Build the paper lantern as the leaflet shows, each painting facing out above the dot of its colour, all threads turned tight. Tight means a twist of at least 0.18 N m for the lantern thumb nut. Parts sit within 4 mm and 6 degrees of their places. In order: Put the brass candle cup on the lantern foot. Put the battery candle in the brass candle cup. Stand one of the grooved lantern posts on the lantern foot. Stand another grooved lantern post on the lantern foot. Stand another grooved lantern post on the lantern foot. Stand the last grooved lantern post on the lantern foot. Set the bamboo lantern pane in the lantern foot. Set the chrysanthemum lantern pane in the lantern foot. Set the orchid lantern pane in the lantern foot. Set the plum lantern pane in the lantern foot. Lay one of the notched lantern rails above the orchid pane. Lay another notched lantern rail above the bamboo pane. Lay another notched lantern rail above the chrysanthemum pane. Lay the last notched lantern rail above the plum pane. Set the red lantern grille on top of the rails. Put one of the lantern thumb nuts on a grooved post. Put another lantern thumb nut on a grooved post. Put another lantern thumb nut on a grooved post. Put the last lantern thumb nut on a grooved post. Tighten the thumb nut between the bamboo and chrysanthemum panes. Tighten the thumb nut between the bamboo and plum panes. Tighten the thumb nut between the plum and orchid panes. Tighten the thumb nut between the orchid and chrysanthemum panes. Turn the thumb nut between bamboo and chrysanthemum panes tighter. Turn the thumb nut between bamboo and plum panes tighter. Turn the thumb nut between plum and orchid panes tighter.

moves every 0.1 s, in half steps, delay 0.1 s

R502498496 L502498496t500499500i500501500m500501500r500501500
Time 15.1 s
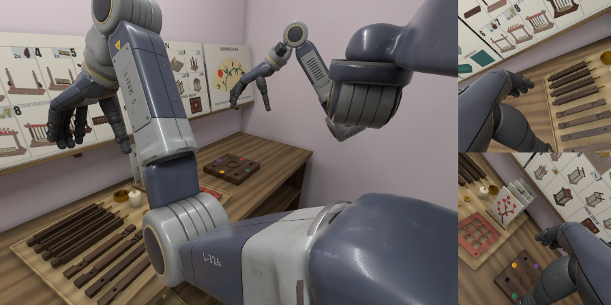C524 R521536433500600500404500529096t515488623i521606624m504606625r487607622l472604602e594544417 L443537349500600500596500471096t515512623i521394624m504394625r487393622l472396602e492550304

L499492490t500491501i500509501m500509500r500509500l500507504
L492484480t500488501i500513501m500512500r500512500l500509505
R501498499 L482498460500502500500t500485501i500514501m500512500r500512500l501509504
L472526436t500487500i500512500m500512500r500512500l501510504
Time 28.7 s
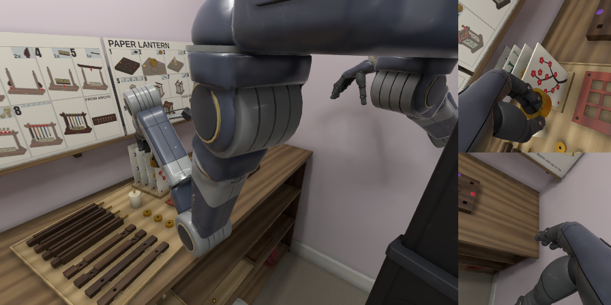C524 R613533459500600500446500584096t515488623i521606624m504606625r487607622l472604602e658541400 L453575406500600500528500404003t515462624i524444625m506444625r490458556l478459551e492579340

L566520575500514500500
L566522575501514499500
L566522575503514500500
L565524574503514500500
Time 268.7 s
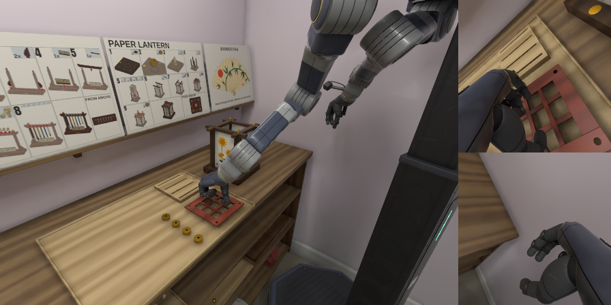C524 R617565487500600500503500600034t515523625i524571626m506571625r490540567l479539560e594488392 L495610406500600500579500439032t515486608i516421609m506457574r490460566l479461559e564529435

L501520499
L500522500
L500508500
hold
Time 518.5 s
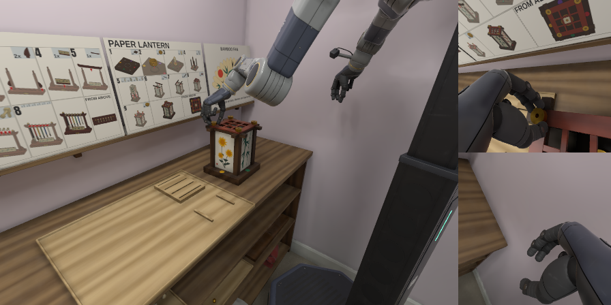C524 R617538487500600500503500600034t515523625i524571626m506571625r490540567l479539560e594460392 L489561470500600500600500501018t515471624i524439626m507436625r490459565l479461559e528513392

L503500497500538500500t501489497i499507498m499505498r500500497
L501500499500566500500t501487496i498508497m499507497r500500497l501500498e515508445
L501500499500592500500t501486496l500500498
L503498497500602500500t501484495i498509497m500507498r500500497l500500498e496494433
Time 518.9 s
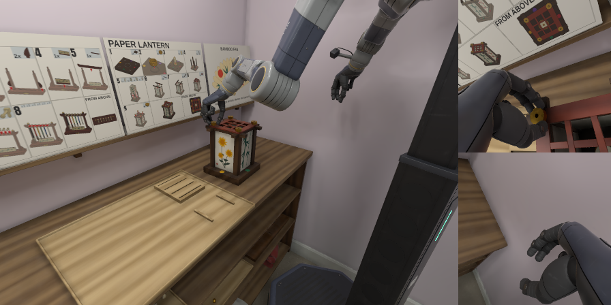C524 R617538487500600500503500600034t515523625i524571626m506571625r490540567l479539560e594460392 L489562471500600499593499463017t516470624i524439625m506437624r490459561l479460556e530514385

L501498499500602500500t500482495l500500498
L501498499501596499500t500481494i499510497m500508497r500499497l500499498
L503498500501590499500l500499498e415440464
L501500499501588499500m500509496r500499498l500499498
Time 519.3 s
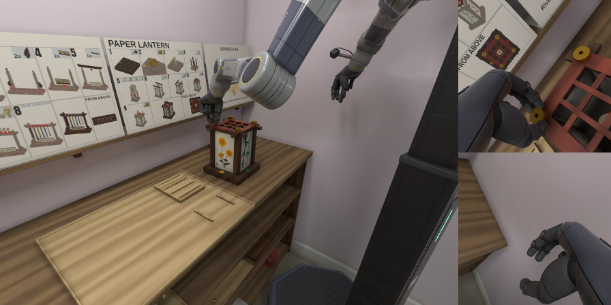C524 R617538487500600500503500600034t515523625i524571626m506571625r490540567l479539560e594461392 L489562470500600499544499410016t516470624i524439625m506437625r490459558l478460553e524510373

L500500497501584499500
L501498499500584500500
L501498499499588499500r500499499l500499499
L500498500500590497500
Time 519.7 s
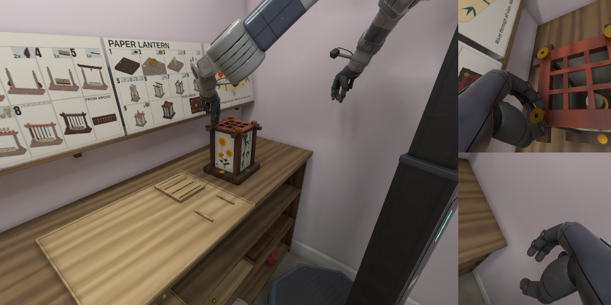C524 R617538487500600500503500600034t515523625i524571626m506571625r490540567l479539560e594461392 L489562470499600499481499402016t515469624i524439625m506437625r490458557l478459551e507497372

L500500500501596499500
L503498500501602499500
L501498501499604499500
L501498501499600499500
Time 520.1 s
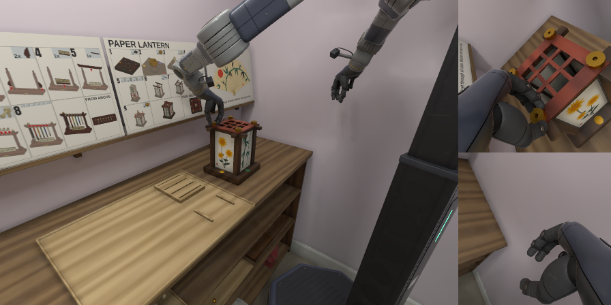C524 R617538486500600500503500600034t515523625i524571626m506571625r490540567l479539560e594461392 L489562470500600500420499440016t515469624i524439625m506437625r490458556l478458551e500490389

L504496502501566499500
hold
hold
hold
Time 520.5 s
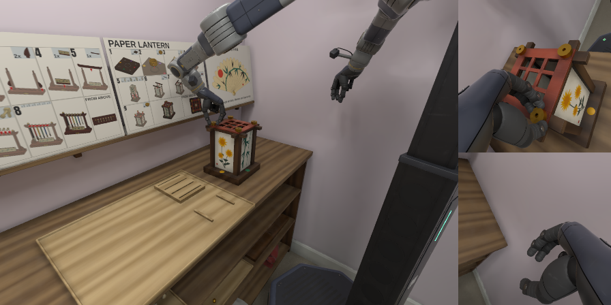C524 R617538487500600500503500600034t515523625i524571626m506571625r490540567l479539560e594461392 L489562470500600500403500475016t516470624i524439625m506437625r490458556l478458551e500484407

Lt500484495i498508497m499507497r500499500
Lt499488496i498506498m499506498
L506496503m500506498
L507494505t500485495i499508497m500507497
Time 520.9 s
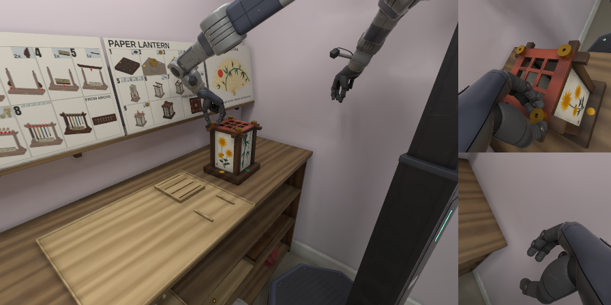C524 R617538487500600500503500600034t515523625i524571626m506571625r490540567l479539560e594461392 L489562470500600500403500474017t515470624i524439625m506437625r490457556l478458551e500484407

L506494503500502500500t500482494m500508497
Lt500480494i499509497
Li498508497
hold
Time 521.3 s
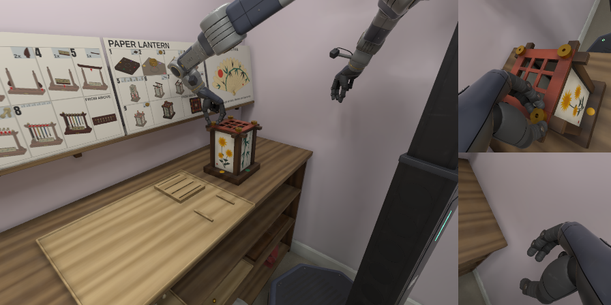C524 R617538487500600500503500600034t515523625i524571626m506571625r490540567l479539560e594461392 L489561470500600500403500475016t515470624i524439625m506437625r490457556l478458551e500484407

Lt500487496i499505498m500505498
L507496502500498500500t500497499i500502499m500501499
L507496502500494500500t500501500i500499500m500499500
L507496502500486500500t500502500i500498500m500498500e494500484
L504496502500468500500t500502500i500496500m500496500
L504498499500436500500t500504499i500493500m500494500r500500501l500500501
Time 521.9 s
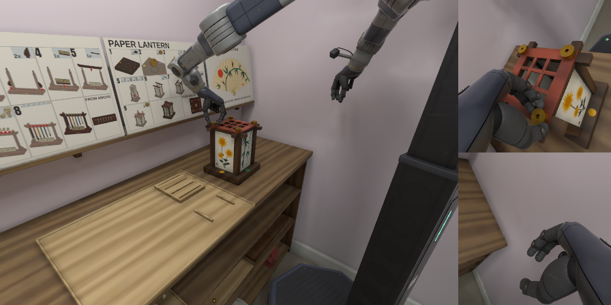C524 R617538487500600500503500600034t515523625i524571626m506571625r490540567l479539560e594461392 L489561471500600500405500470021t516473624i524438625m506436625r490457556l478458551e499484405

L503500497499408501500t499505499i500492500m500494500r500503503l500502504e511540390
L502498496500396503500t499504500r500502506l500501503
L503496497501398501500t500501500r500500504l501501504e527534402
L506496500503408500500r500500503
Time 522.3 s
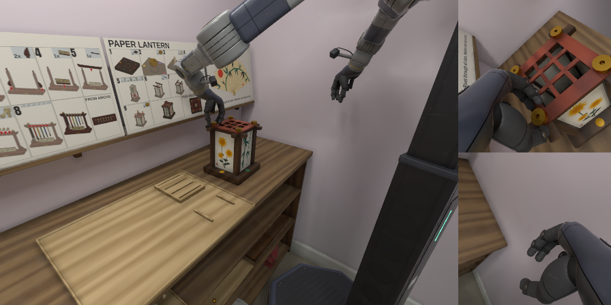C524 R617538486500600500503500600034t515523625i524571626m506571625r490540567l479539560e594461392 L489561470499600499448499415034t515479624i524430625m506429625r490459560l478459554e503493379

L504498502500416500500t500499500i499499500r500500502l501502504
L504498502500420500500
L504498502500422500500r500500502l500501503
L503498500500424500500r500500502
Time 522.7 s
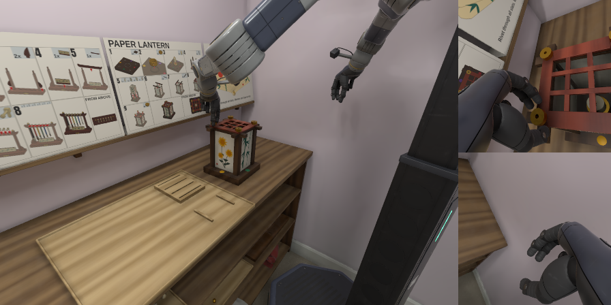C524 R617538487500600500503500600034t515523625i524571626m506571625r490540567l479539560e594461392 L490561470500600499501499400034t515478624i524429625m506429625r490459563l479461558e508497371

L501498499501418501500
L501498499500412503500r500500502
L501500499499406501500r500501501
L503502497497400500500e548532562
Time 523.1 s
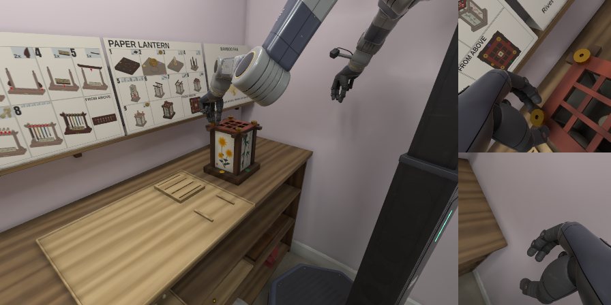C524 R617538486500600500503500600034t515523625i524571626m506571625r490540567l479539560e594461392 L490561471500600501558500419034t515478624i523428625m506429625r490459565l478461559e523509373

L503504497497396500500
L500502497497394503500e488496582
L503502497497420503500
L503498497499464501500
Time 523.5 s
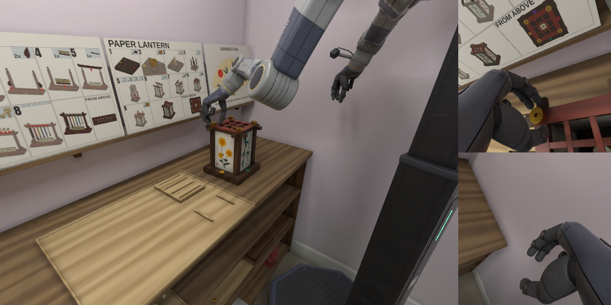C524 R617538487500600500503500600034t515523625i524571626m506571625r490540567l479539560e594460392 L490561471501600501598500482034t515478624i523428625m506429625r490460566l478461559e528513387

hold
hold
L503500497497500500500
hold
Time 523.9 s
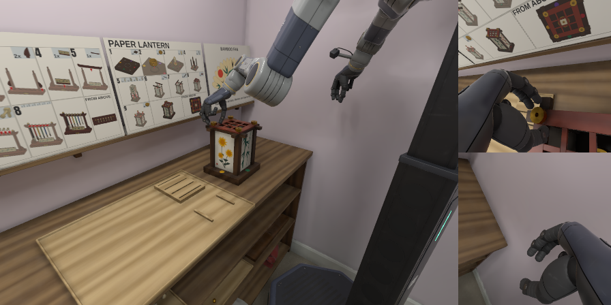C524 R617538487500600500503500600034t515523625i524571626m506571625r490540567l479539560e594460392 L490561471500600501600500497034t515478624i523428625m506429625r490460566l478461559e527513391

Lt500496500i500504500m500504500
hold
Lm500504500
Lt500497500i500504500m500504500
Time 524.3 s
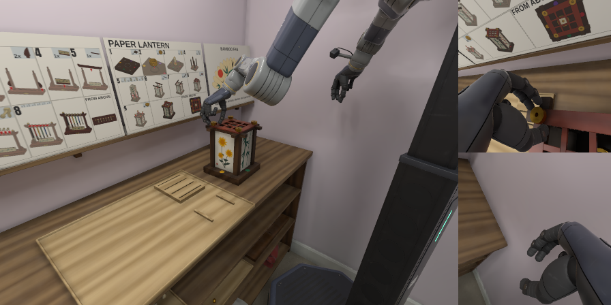C524 R617538487500600500503500600034t515523625i524571626m506571625r490540567l479539560e594460392 L490561471500600499600500498028t515475624i523431625m506432625r490460566l478461559e527512392

Lt500497500m500504500
Li500504500m500504500
L504498499t500497500i500504500m500499500
Lt500497500i500502500
Lt500497499m500503499
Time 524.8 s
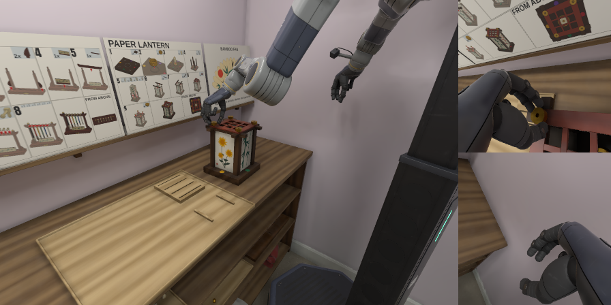C524 R617538487500600500503500600034t515523625i524571626m506571625r490540567l479539560e594460392 L490561471500600500600500498021t515471624i524436625m506434625r490460566l478461559e527512392

Lt500491497i499505498m500507498r500499498l501499498
L501498499500504500500r500500497
L500500497500518500500t501490497i499506498m500506498l501499497
L500502497500538500500t501489497r500500497
L500502497500568500500t501488497i499506498m499506498r500500497l500500498e514506444
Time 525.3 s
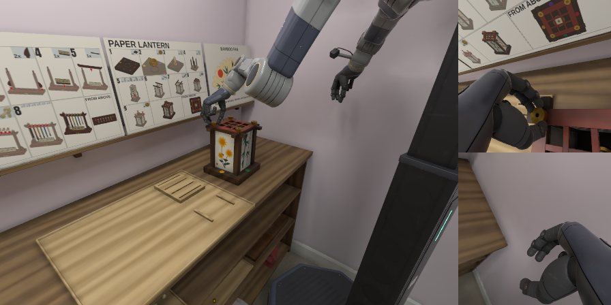C524 R617538487500600500503500600034t515523625i524571626m506571625r490540567l479539560e594460392 L489561470500600499599500488019t516470624i523437625m506436625r491460563l479460557e527513390

L501502499501594499500t500486496i499507498l500500498
L501500499501604499500t500484496i499508498m500507498r500500497l500500498e485488430
L501500499500604500500t500483495i499509498l500499498
L501502499500596500500m500508497r499499497l500499498e423448454
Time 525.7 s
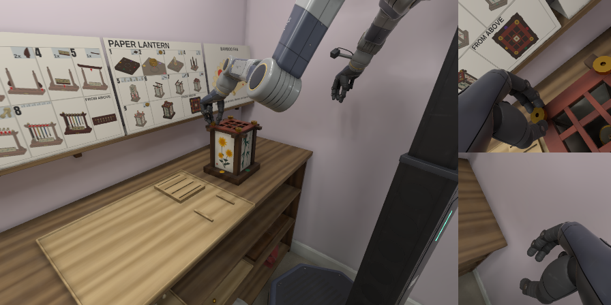C524 R617538486500600500503500600034t515523625i524571626m506571625r490540567l479539560e594461392 L489561470500600499569499427017t517469624i524437625m506437625r491460559l479460554e528513377

L501502499501588499500l500499498
L501502499501582499500l500499498
L501502499501578499500r500499499
L501502499499578499500
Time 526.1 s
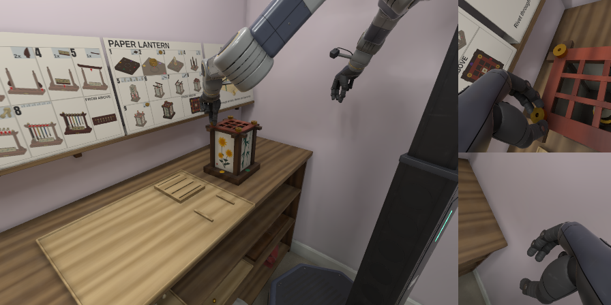C524 R617538487500600500503500600034t515523625i524571626m506571625r490540567l479539560e594461392 L489562470500600499511499401017t517469624i524437625m506437625r490459557l478458552e511500370

L500502500499582499500
L500502500501588499500t499483494r500499499
L501502499501594499500
L503502500500600500500
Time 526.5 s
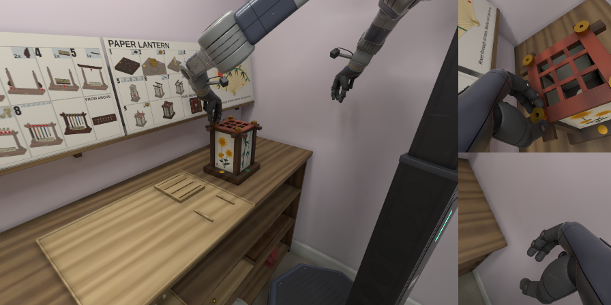C524 R617538487500600500503500600034t515523625i524571626m506571625r490540567l479539560e594461392 L489562470500600500450499414017t517469624i524437625m505437625r490458556l478458551e502492379

L504500502499584499500t498484495
L504500502499544499500
L504500502500514500500
hold
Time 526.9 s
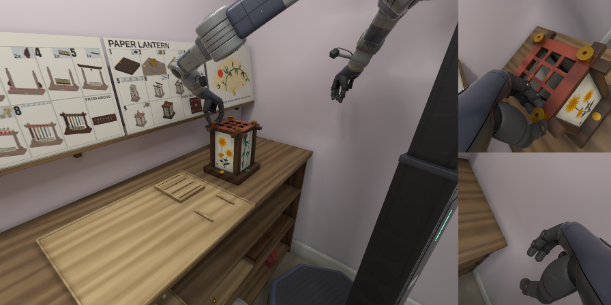C524 R617538487500600500503500600034t515523625i524571626m506571625r490540567l479539560e594461392 L489562470500600500416500446017t517469624i524437625m505437624r490458556l478458551e499488395

hold
L503498500
L503498500
hold
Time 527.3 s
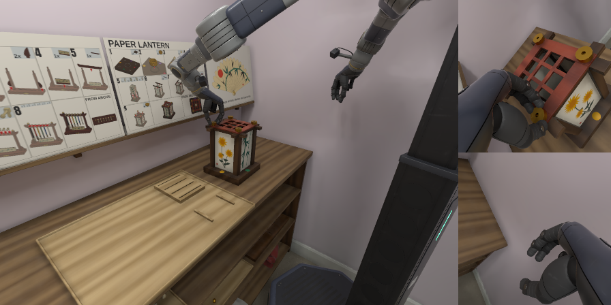C524 R617538486500600500503500600034t515523625i524571626m506571625r490540567l479539560e594461392 L489561470500600500415500447017t516469624i524437625m505437625r490458556l478458551e499487396

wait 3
Lt498484495i498508497
hold
Lt498488496i499506498m501505498
Lt499496499i500502500m500502500
L503500500500496500500t500501500i500499500m500499500
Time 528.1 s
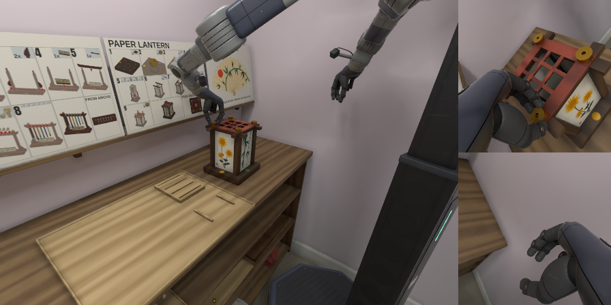C524 R617538487500600500503500600034t515523625i524571626m506571625r490540567l479539560e594461392 L489561470500600500415500447017t516469624i523437625m506437625r490458556l478458551e499487396

L503500500500486500500t500502500i500498500m500498500
L503500500500474500500t500503500i500497500m500497500
L503500500500444500500t500503500i500496500m500496500
L504500499500418500500t500505500i500494500m500495500r500500503l501502502e521530416
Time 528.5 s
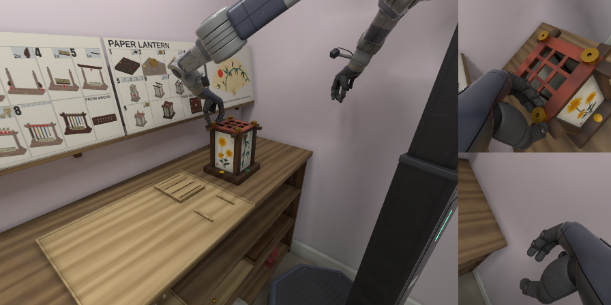C524 R617538487500600500503500600034t515523625i524571626m506571625r490540567l479539560e594461392 L489562470500600500422500438023t516472624i524435625m506435625r490458556l478458551e499489392

L504498496500408500500m500496500r500501504l500501503
L504498496501410501500m500497500r500502507l500502506
L506498500501414501500r500500504
L506498503500420500500r500500504l500500503
